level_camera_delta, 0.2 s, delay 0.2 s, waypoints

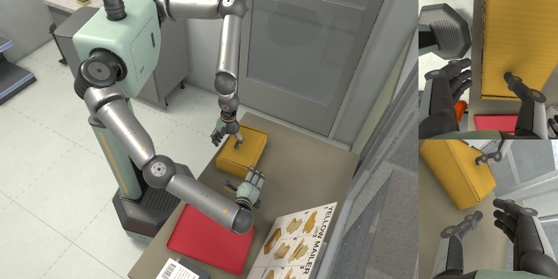R 138 997 651, 30 27 91, 45 -89 11, 19, tips 0 -19 145, 23 18 146, 0 17 146, -23 18 147. L 51 1004 821, 0 100 0, 90 0 -44, 59, tips 0 39 145, 23 -39 146, 0 -38 147, -23 -39 147. Base. Camera 1934, -2 77 64, 100 3 0

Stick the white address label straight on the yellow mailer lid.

R474491484498510497499t500500500i500500500m500500500r500500500 L506481502500500500499t500500500i500500500m500500500r500500500 B500500500
